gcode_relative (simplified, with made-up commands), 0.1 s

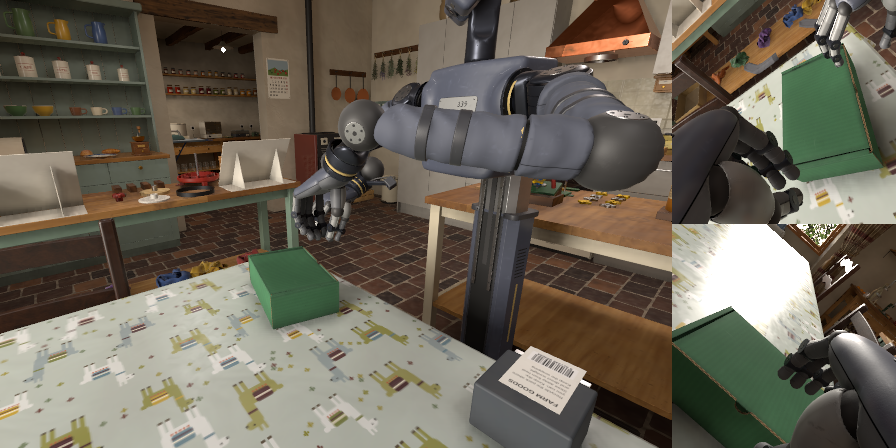R 445 -85 142, 34 6 -94, 92 17 34, 60, tips 15 10 124, 21 84 125, 4 84 125, -13 85 122, -28 87 109. L 542 114 224, -1 0 -100, -29 96 0, 5, tips 15 -36 124, 21 -57 126, 4 -57 126, -13 -57 122, -27 -60 109. Base. Camera 798 661 433, -43 -85 -30, -89 46 -1

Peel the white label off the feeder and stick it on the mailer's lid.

T1 G91 G1 X0.0 Y0.0 Z0.0 A0.0 B0.0 C0.0 S59.3
T2 G91 G1 X-0.4 Y0.7 Z0.1 A0.0 B0.0 C0.0 S5.3
M100 (base) -20.2 -0.4 2.7
